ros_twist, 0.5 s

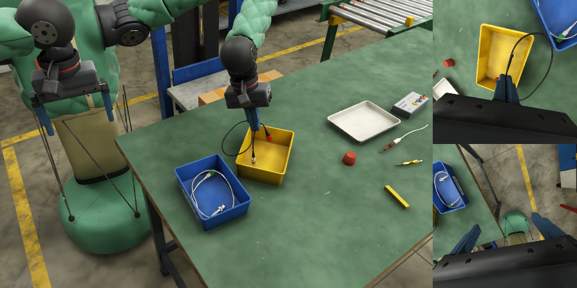R 640 31 259, 0 0 -100, 0 -100 0, 110. L 653 453 123, 19 21 -96, -64 -71 -28, 2. Camera 1246 74 680, -68 30 -67, 40 92 0

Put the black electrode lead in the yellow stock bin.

right_twist: {linear: {x: 0.000, y: 0.000, z: 0.000}, angular: {x: 0.00, y: 0.00, z: 0.00}}
right_gripper: {position: 0.110}
left_twist: {linear: {x: -0.003, y: 0.002, z: -0.055}, angular: {x: -0.07, y: 0.05, z: 0.00}}
left_gripper: {position: 0.000}
